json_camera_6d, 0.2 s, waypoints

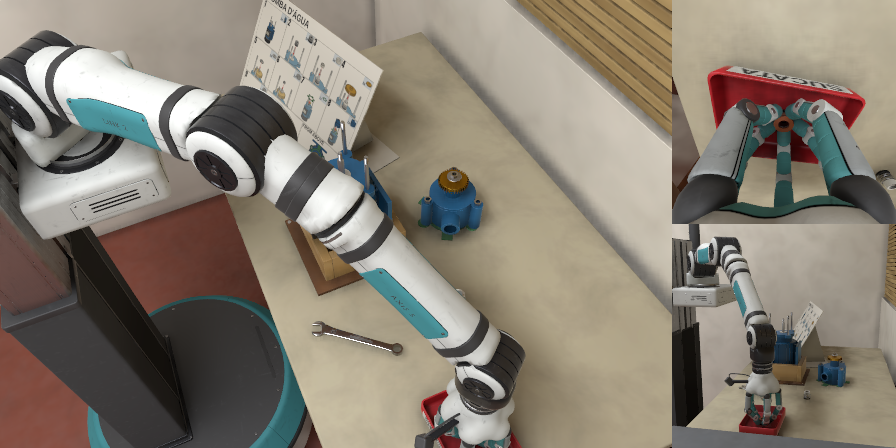R 213 329 935, 8 62 78, 37 -75 55, 19, tips 0 -17 147, 16 -5 146, 10 14 148, -11 14 147, -17 -5 146. Base. Camera 973, -8 -62 -78
{"arm": {"position": [0.213, 0.329, 0.935], "rotation": [-0.927, -0.242, 0.287, 0.367, -0.750, 0.551], "gripper": 0.019, "thumb": [0.000, -0.017, 0.147], "index": [0.016, -0.005, 0.146], "middle": [0.010, 0.014, 0.148], "ring": [-0.011, 0.014, 0.147], "little": [-0.017, -0.005, 0.146]}, "base": [0.000, 0.000, 0.000]}

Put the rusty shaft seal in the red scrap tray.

{"arm": {"position": [0.214, 0.329, 0.935], "rotation": [-0.927, -0.241, 0.288, 0.367, -0.750, 0.551], "gripper": 0.020, "thumb": [0.000, -0.018, 0.147], "index": [0.017, -0.005, 0.146], "middle": [0.011, 0.014, 0.148], "ring": [-0.011, 0.015, 0.147], "little": [-0.018, -0.005, 0.146]}, "base": [0.000, 0.000, 0.000]}
